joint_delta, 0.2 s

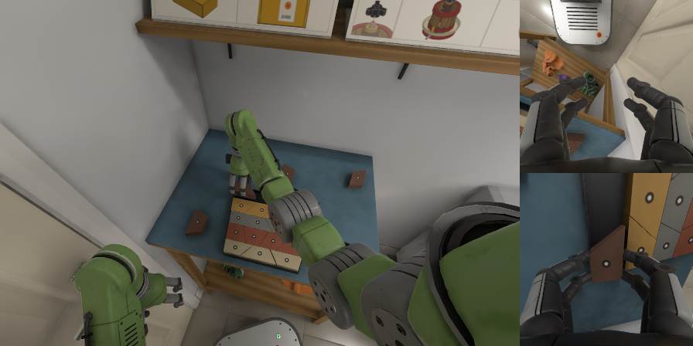R joints -9 25 36 40 132 141 -14, 576 -89 48, -17 9 -98, -85 48 19, 42, tips 18 -29 146, 18 29 146, -18 29 146, -18 -29 146. L joints -2 -55 59 114 109 160 21, 276 192 69, 0 0 -100, 0 100 0, 58, tips 19 37 146, 18 -37 147, -18 -36 146, -18 37 147. Torso joints 790. Base. Camera 106 -20 730, 59 -17 -79, -28 -96 0

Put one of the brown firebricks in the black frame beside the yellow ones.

R504516491481506509492485t500520493i500469489m500469488r500531488 L500499499502500500500501t500500500i500500500m500500500r500500500 B500500500
